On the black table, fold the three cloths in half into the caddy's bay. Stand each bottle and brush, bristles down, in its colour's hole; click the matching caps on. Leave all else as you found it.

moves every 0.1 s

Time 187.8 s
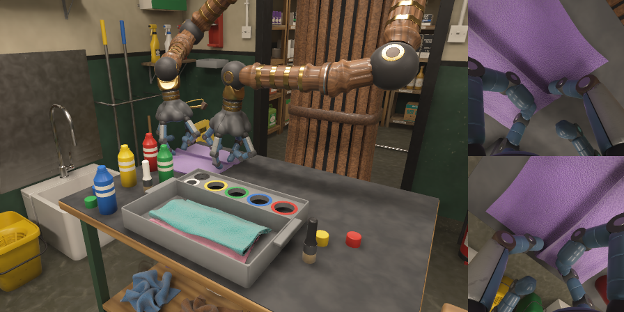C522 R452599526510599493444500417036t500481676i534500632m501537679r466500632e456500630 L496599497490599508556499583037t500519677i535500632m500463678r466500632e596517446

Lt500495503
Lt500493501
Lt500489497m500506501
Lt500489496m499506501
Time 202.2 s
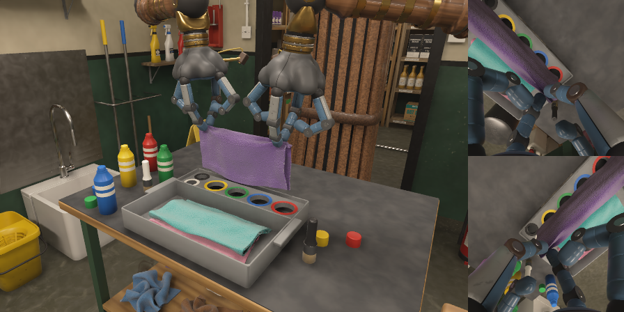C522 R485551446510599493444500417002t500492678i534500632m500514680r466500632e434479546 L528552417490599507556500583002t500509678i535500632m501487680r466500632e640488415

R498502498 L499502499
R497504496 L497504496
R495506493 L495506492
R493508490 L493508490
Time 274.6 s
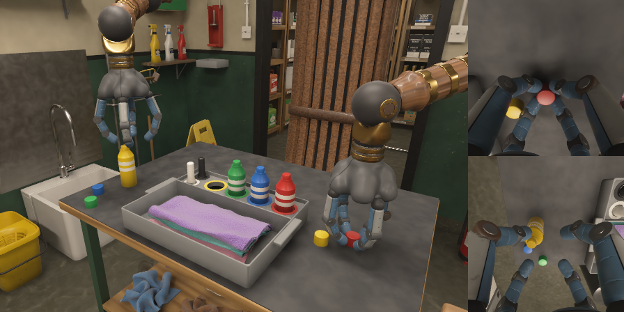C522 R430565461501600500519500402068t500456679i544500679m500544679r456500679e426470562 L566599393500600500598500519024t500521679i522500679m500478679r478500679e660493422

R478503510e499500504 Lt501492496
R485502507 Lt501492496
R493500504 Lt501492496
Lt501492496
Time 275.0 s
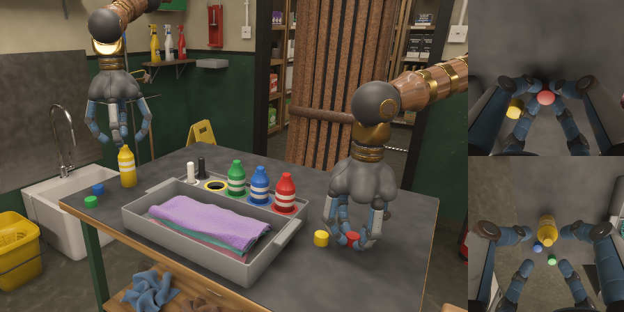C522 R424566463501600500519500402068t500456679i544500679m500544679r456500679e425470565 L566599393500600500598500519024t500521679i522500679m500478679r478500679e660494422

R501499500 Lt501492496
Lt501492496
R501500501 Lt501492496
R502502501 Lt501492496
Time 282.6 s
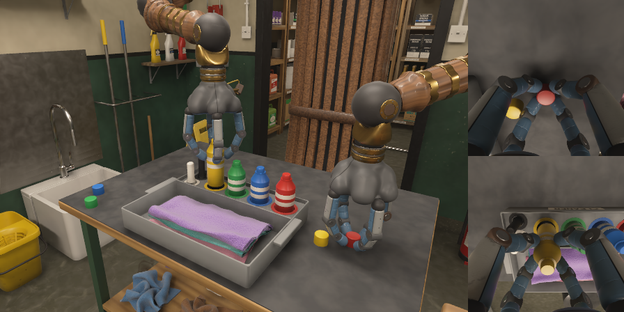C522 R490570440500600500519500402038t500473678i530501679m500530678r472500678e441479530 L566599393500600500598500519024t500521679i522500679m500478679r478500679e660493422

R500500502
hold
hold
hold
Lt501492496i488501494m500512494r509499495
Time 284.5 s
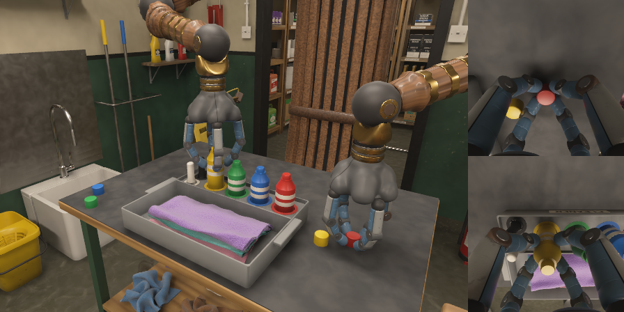C522 R490575440500600500519500402038t500473678i530501679m500531678r472501678e442482531 L566599393500600500598500519024t500521679i522500679m500478679r477499678e660493422

R500508501
R500508501e503502496
R500508501
R500507501
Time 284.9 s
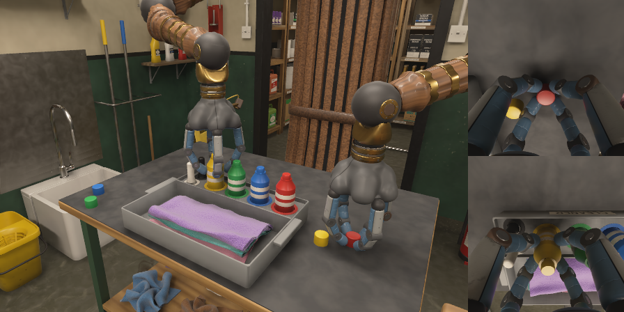C522 R490579440500600500519500402038t500473678i530501679m500531678r472501679e443483530 L566599393500600500598500519024t500521679i522500679m500478679r477499678e660493422

R501505502
hold
hold
hold
R500500501t499506497i491500496m500491496r507500497 Lt501490495i484500492m500516492r513500495
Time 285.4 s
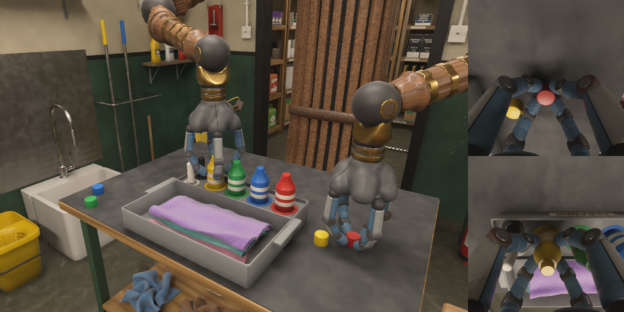C522 R490580440500600500519500402038t500473678i530501679m500531678r472501679e443484530 L566599393500600500598500519024t500521679i522500679m500478679r477499678e660493422

Rt500502499i497500499m500497499r502500499 Lt501483490i475500485m500525485r523500487
Rt500499500i501500500m500501500r499500500 Lt501477486i468500479m500533479r531500481
Rt500499500i501500500m500501500r499500500 Lt501477486
Rt500498500i502500500m500502500r498500500 Lt501478487m500532479
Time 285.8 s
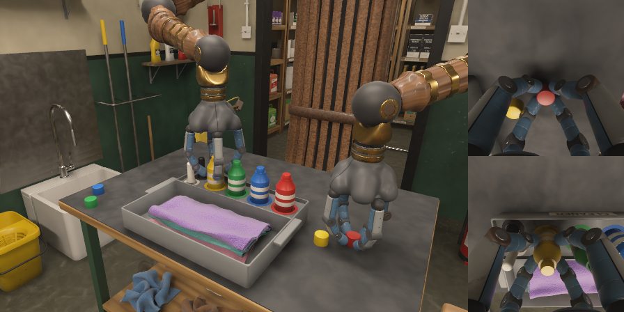C522 R490580440500600500519500402041t500472678i531501679m499532679r470501679e443484530 L566599393500600500598500519022t500520678i521499678m501479678r479500678e660493422

Rt500498500i502500500m500502500r498500500 Lt502478487i468501479
Rt500493500i506500500m500506500r494500500 Lt502478487m499532479
Rt500490500i509499500m501509500r490500500 Lt502478487
Rt500491500m501507500 Lt502478487
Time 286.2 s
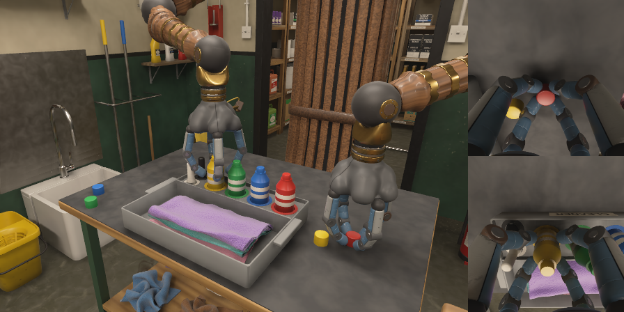C522 R490581440500600500519500402053t500465678i536501679m499538679r465501679e443484530 L566599393500600500598500519022t500520678i521500678m501479678r479500678e660493422

Rm501503500 Lt502478487
Lt502478487
Lt502478487
Lt502478487
Lt502478487
Rt500499501 Lt502478487
Lt502478487
Lt502478487
R500498502 L500498502t502478487
R500493502 L500493502t502478487
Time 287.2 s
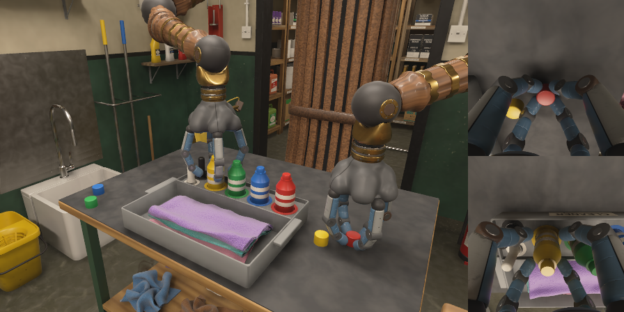C522 R490580440500600500519500402062t500459679i541500679m500541679r459501679e443484530 L566598393500600500598500519022t500520678i521500678m501479678r479500678e660493422

R500487501 L500486501t502478487
R500480501 L499479501t502478487
R499474501e495487497 L499474502t502478487m498532479
R498472501e494485497 L498471502t502478487
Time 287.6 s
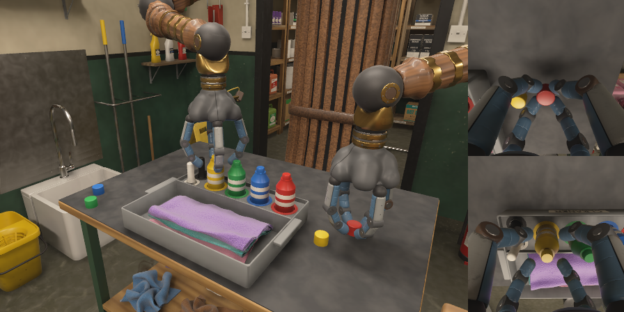C522 R490572440500600499519499402062t500459679i541500679m500541679r459501679e441480530 L566590394500600500598500519022t500520678i521500678m501479678r479500678e662490421

R495474502 L497471503t502478487
R484481504 L493470505t502478487
R470487505 L489468507t502478487e492487490
R460494506 L485469509t502478487e489487489
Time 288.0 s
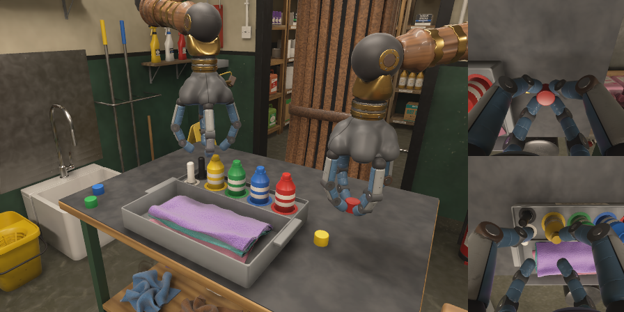C522 R483564441500600500519500402062t500459679i541500679m500541679r459501679e437475534 L563577395500600500598500519022t500520678i521500678m500479678r479500678e662485418

R455498507 L483470510t502478487r529499482e487489490
R455499507 L483471511t502478487e485490491
R456499507 L484471511t502478487i468502479
R456500507 L483472510t502478487
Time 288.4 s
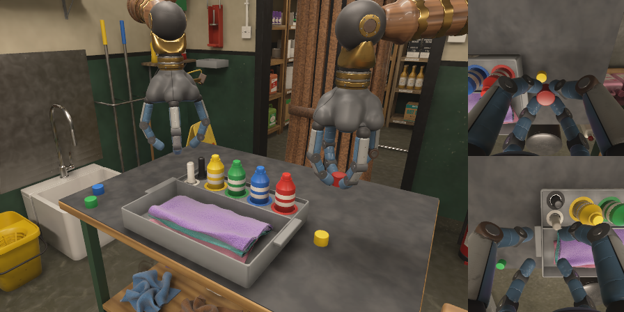C522 R463563443501600500519500402062t500459679i541500679m500541679r459501679e432473542 L555564399500600500598500519022t500520678i521500678m500479678r479500678e658480414

R456501507e494494510 L483474510t502478487
R456504506e495495507 L483481510t502478487
R456508506e497499506 L483488511t502478487
R458512506e499501504 L482493511t502478487
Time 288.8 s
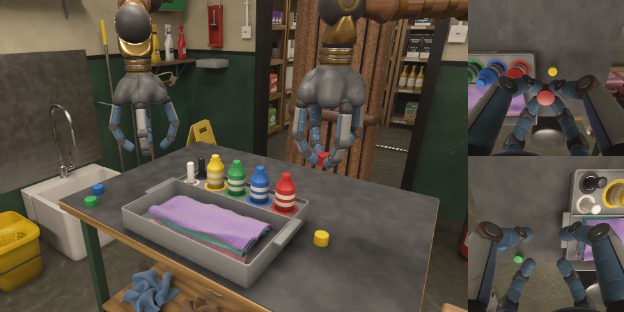C522 R444566446501600500519500402062t500459679i541500679m500541679r459501679e430471547 L548556403500600500598500519022t500520678i521500678m500479678r479500678e651478411

R459514507 L482496510t502478487
R459515507 L482498511t502478487
R459514507 L482498511t502478487
R459514506 L482498511t502478487
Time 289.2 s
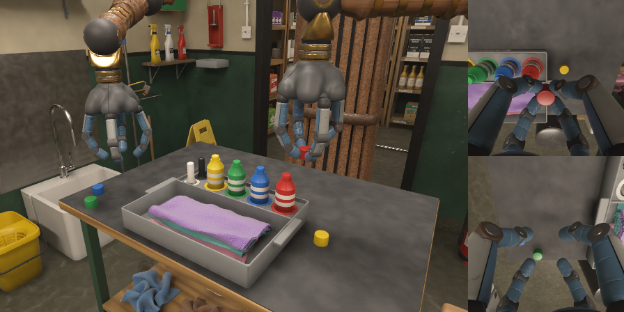C522 R425572448501600500519500402062t500459679i541500679m500541679r459501679e430473549 L539555408500600500598500519022t500520678i521500678m500479678r479500678e643478410

R460515505e504504492 L483498511t502478487e479499498
R465517505e505504489 L485499509t502478487e482498498
R471518504 L488499507t502478487
R483521503 L493500505t502478487
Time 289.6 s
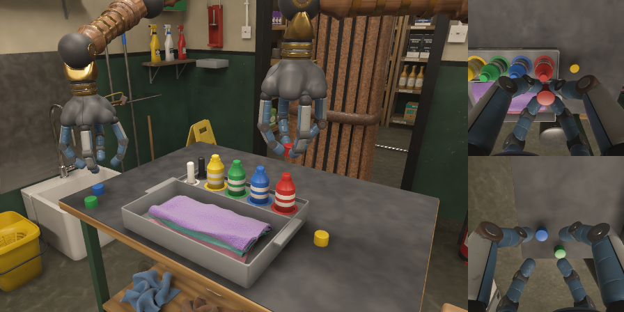C522 R409581450501600500519500402062t500459679i541500679m500541679r459501679e432475547 L532555411500600500598500519022t500520678i521500678m500479678r479500678e636478410

R495520501 L498501503t502478487
R501517501 Lt502478487
R501511501 L501501501t502478487
R502505500 Lt502478487
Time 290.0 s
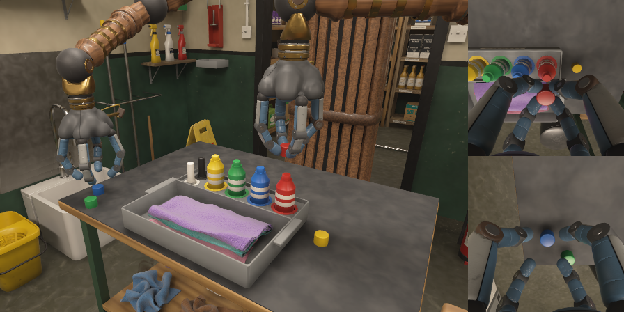C522 R407588450501600500519500402062t500459679i541500679m500541679r459501679e434479545 L531555412500600500598500519022t500520678i521500678m500479678r479500678e635479410

Lt502478487
Lt502478487
R501499501 Lt502478487
Lt502478487
Lt502478487
R502498500 L502499500t502478487
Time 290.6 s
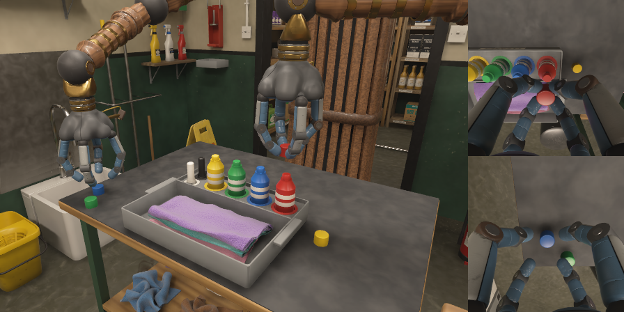C522 R407589450500600500519500402062t500459679i541500679m500541679r459501679e434480544 L531555412500600500598500519022t500520678i521500678m500479678r479500678e635479410

L503499500t502478487
Lt502478487
R502499501 Lt502478487
Lt502478487
Lt502478487
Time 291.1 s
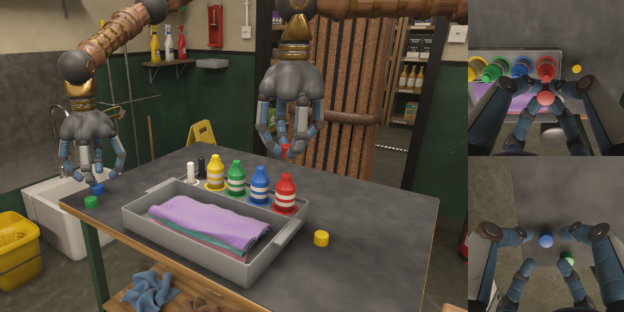C522 R408589450500600500519500402062t500459679i541500679m500541679r459501679e434480545 L531555412500600500598500519022t500520678i521500678m500479678r479500678e636479410

R501499500500502500500t500506500i494500500m500495500r506499500 L501500501t502478487
R501500500500505500500m500490500r510499500 L501501501t502478487
R501501501500509500500t500506500i494500500m500494500r505500500 L501503501t502478487
R501502501500514501500t500506500i494500500m500495500r506500500 L501505501t502478487
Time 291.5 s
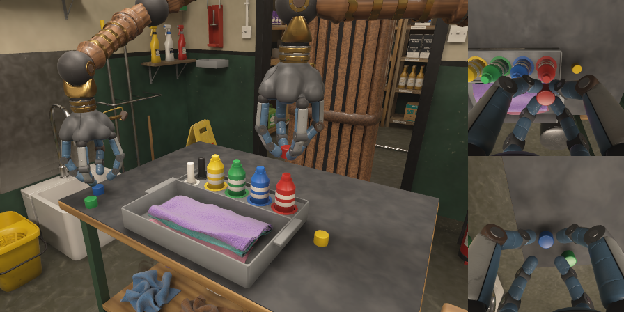C522 R408590450500600500509500400049t500465679i535500679m500534679r466500679e435481544 L531557412500600500598500519022t500520678i521500678m500479678r479500678e636479410

R501502501500516501500t500504499i495500499m500497499r504500499e503502493 L501506501t502478487
R502502501500516500500t500509496i486500494m500487495r514500494 L501506500t502478487
R501502501500516500500t500502499i497500499m500498499r503500499 L501506500t502478487
R501503501500517500500t500506498i492500497m500493497r507500497 L501506501t502478487
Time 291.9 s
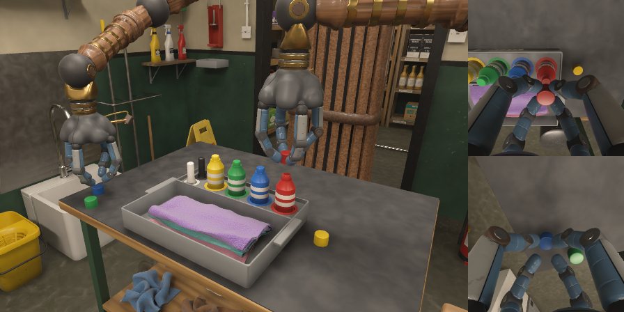C522 R408591450500600500483500401035t500472677i526500676m500527676r475500676e435482544 L531560412500600500598500519022t500520678i521500678m500479678r479500678e636481411

R501503501500516500500t500496502i505500503m500505503r494500503 L501506501t502478487
R502503501500515500500t500497502 L501505500t502478487
R502504501500511500500 L501506500t502478487
R501507501500505500500e505501492 L501506501t502478487
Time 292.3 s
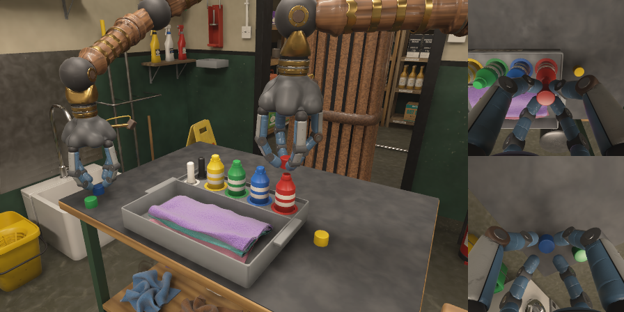C522 R408594450501600500464500407041t500469679i530500679m500530679r470500678e437484544 L531563412500600500598500519022t500520678i521500678m500479678r479500678e636482412

R500509501 L501506501t502478487
R500509501 L501506501t502478487
R502508501 L501506501t502478487
R502505501 L501504501t502478487
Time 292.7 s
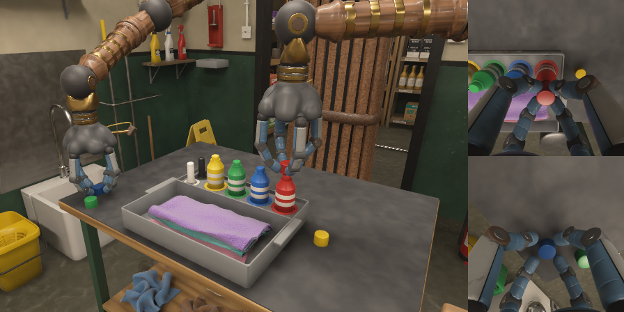C522 R408598450501600500464501407042t500469679i530500679m500531679r470500679e438485542 L531566412500600500598500519022t500520678i521500678m500479678r479500678e635484412

R501502501 L501502501t502478487
R501500501 Lt502478487
Lt502478487
Lt502478487
Lt502478487
Rt500506500i495500500m500495500r504500500 L501499500t502478487
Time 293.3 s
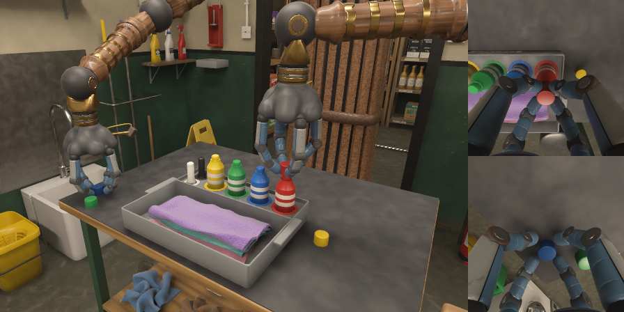C522 R408598450500600500465500407041t500470679i530500679m500531679r470500679e439486541 L531566412500600500598500519022t500520678i521500678m500479678r479500678e635484412

Lt502478487m498533478
Rt500506500i495500500m500495500r505500500 Lt502478487
Rt500506500i495500500m500495500r505500500 Lt502478487i468502478
Rt500506500i495500500m500495500r505500500 Lt502478487
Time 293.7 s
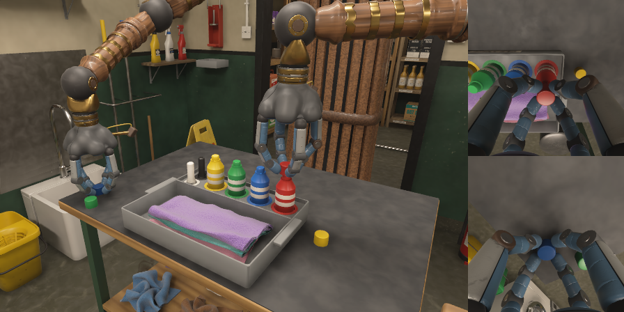C522 R408598450500600500465500407028t500478679i524500679m500525679r475500679e439486541 L531566412500600500598500519022t500520678i521500678m500479678r479500678e635484412

Rt500506500i495500500m500494500r505500500 Lt502478487
Rt500500499i499500499m500499499r505500500 Lt502478487
Rt500507496i492500496m500491495r507500496 L501500501t502478487
Rt500516491i479500488m500479488r519500489 Lt502478487i468502479
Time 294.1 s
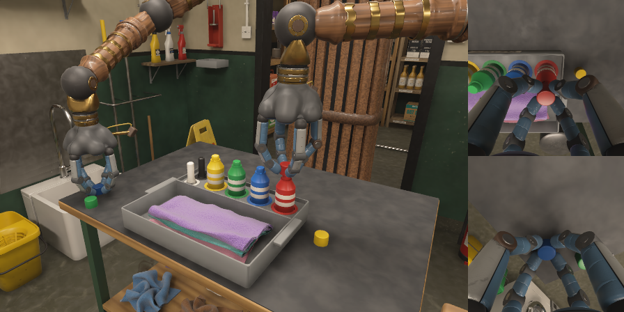C522 R408598450500600500465500407025t500479679i523501679m500524679r478500679e439486542 L531566412500600500598500519022t500520678i521500678m500479678r479500678e635484412

Rt500523486i469499480m500468480r529500480 Lt502478487
Rt500524486i467499479m500466479r531500480 Lt502478487
Rt500523486i468498479m500467479r530501480 L502500500t502478487r529498482
R501499501 L502502500t502478487
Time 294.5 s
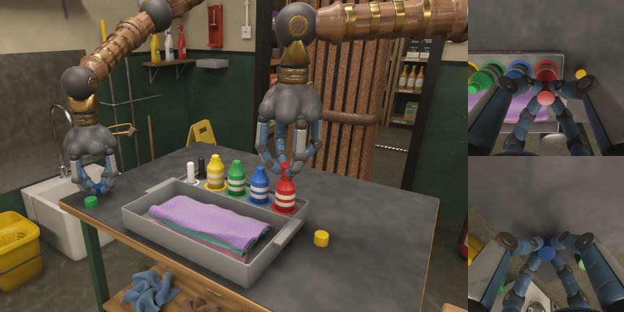C522 R408598450500600500465500407022t500481678i521502678m500523679r479499678e439486541 L532566412500600500598500519022t500520678i521500678m500479678r479500678e636484412

Rm501467479 L501503501t502478487
L501502501t502478487m497533478
L501502501t502478487
L501502500t502478487e496498499
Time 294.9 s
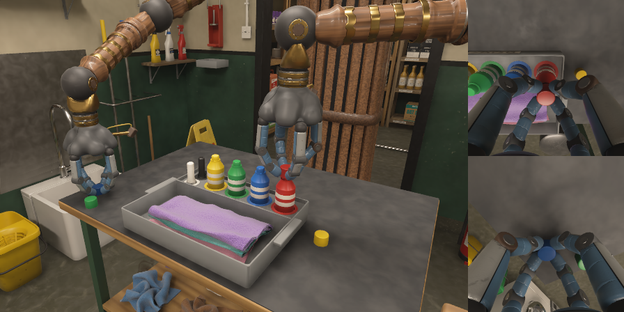C522 R408599450500600500465500407022t500481678i521502678m500523679r479500678e439486541 L532568412500600500598500519022t500520678i521500678m500479678r479500678e636485413

L501502500t502478487
L501502500t502478487
Ri469497480 L501502501t502478487
L501501501t502478487m498533478
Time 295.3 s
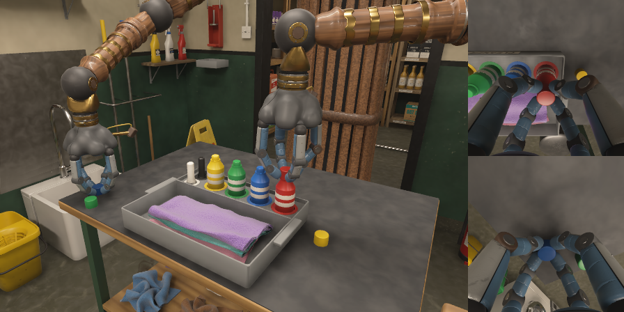C522 R408599450500600500465500407022t500481678i521501678m500523679r479500678e439486541 L532569412500600500598500519022t500520678i521500678m500479678r479500678e635485413

L501501501t502478487
Lt502478487
Ri469496480r530502480 Lt502478487
Lt502478487
Lt502478487
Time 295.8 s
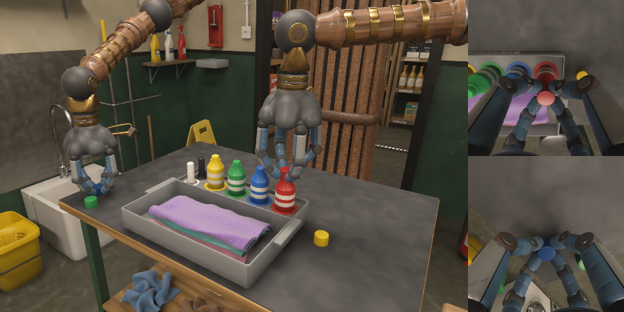C522 R408599450500600500465500407022t500481678i521501678m500523679r479500678e439486541 L532569412500600500598500519022t500520678i521500678m500479678r479500678e635485413

Lt502478487
L501501501t502478487
L501502501t502478487
L501503501t502478487
L501504501t502478487
Lt502478487
Lt502478487
Lt502478487
Lt502478487
Lt502478487
L501505501t502478487
Rr530503480 Lt502478487
L501506501t502478487
L501507501t502478487
L502508501t502478487
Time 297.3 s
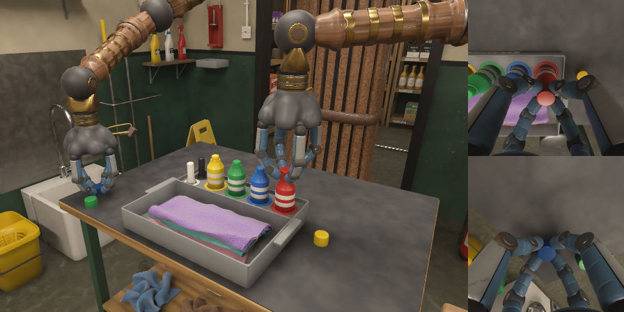C522 R408598450500600500464500407022t500481678i521501678m500523679r479500678e439486541 L531569412500600500598500519022t500520678i521500678m500479678r479500678e635485413

Li469500480m500532480r531500480
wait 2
L501508501
L501509501
L501510501
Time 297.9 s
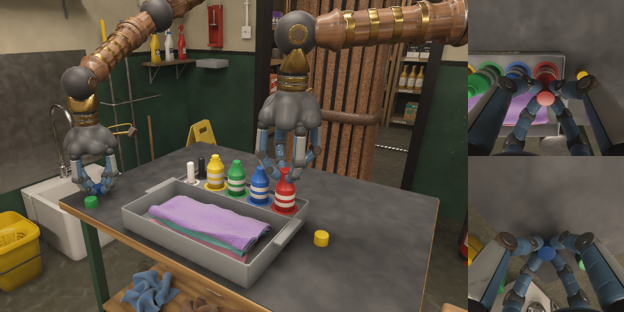C522 R408598451500600500465500407022t500481678i521501678m500523679r479500678e439486541 L532570412500600500598500519022t500520678i521499678m501479678r479500678e635485413

L501511501
hold
hold
L502508501
L502504501
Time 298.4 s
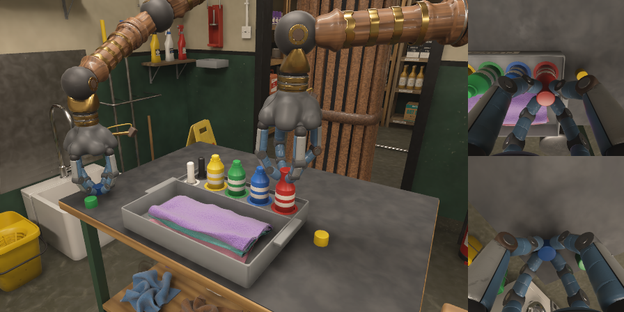C522 R408599450500600500465500407022t500481678i521501678m501523679r479500678e439486541 L532570412500600500598500519022t500520678i521499678m501479678r479500678e635485413

Rt500522487i468495479m501467478 L501501501
L501499501
L501496502
L501493502
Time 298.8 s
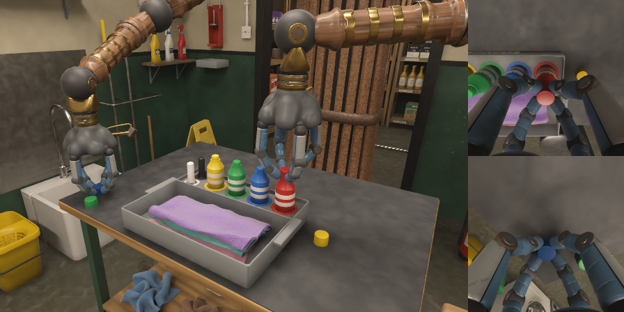C522 R408599450500600500465500406022t500480679i521500678m501522678r479500678e439486541 L531569412500600500598500519022t500520678i521499678m501479678r479500678e635485413

L501493501
hold
hold
hold
L501501501
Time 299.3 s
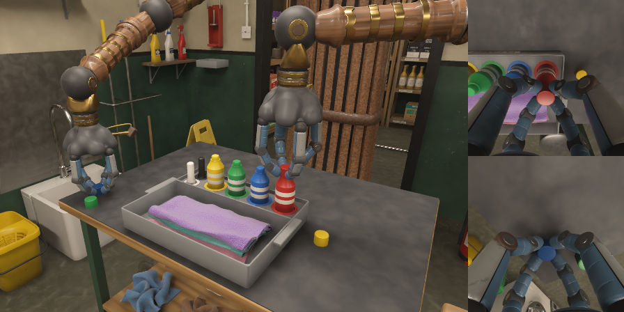C522 R408598450500600500465500407022t500480679i521500678m501522678r479500678e439486541 L532568412500600500598500519022t500520678i521499678m501479678r479500678e635485413

L501503501
L501504501
L501503501
hold
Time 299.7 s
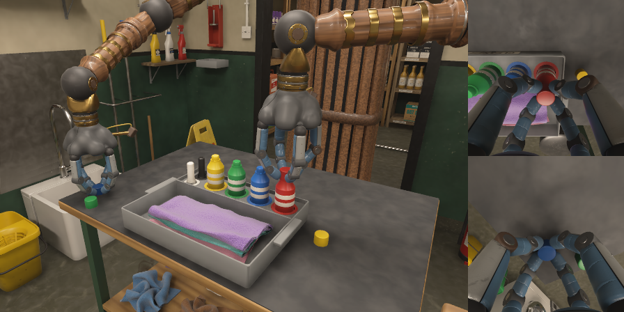C522 R408598450500600500465500407022t500480679i521500678m501522678r479500678e439486541 L532569412500600500598500519022t500520678i521499678m501479678r479500678e635486413

Ri468497479m500468479 L501500500
hold
L501500501
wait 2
Lt500489494i483500491m500517491r516500491
Lt500501500i499500500m500501500r501500500
Li501500500m500499500r499500500
Lt500501500i501500500m500499500r499500500
Lt500501499i501500499m500498499r499500499
